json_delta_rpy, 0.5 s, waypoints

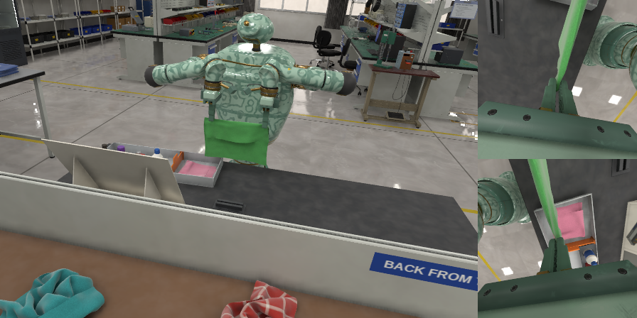R 426 -114 1050, 0 -1 -100, 100 0 0, 2. L 427 106 1052, 0 -1 -100, -100 -1 0, 7. Base. Camera 1700 210 1531, -88 -14 -45, -19 98 7

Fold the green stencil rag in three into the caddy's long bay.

{"right": {"position": {"x": 0.0, "y": -0.2, "z": 0.0}, "rotation": {"roll": -0.1, "pitch": 0.0, "yaw": 0.0}, "grip": 0.00}, "left": {"position": {"x": 0.0, "y": 0.3, "z": 0.0}, "rotation": {"roll": 0.1, "pitch": 0.0, "yaw": 0.0}, "grip": 0.04}, "base": {"forward": -11.3, "left": -137.8, "turn_left": 0.8}}
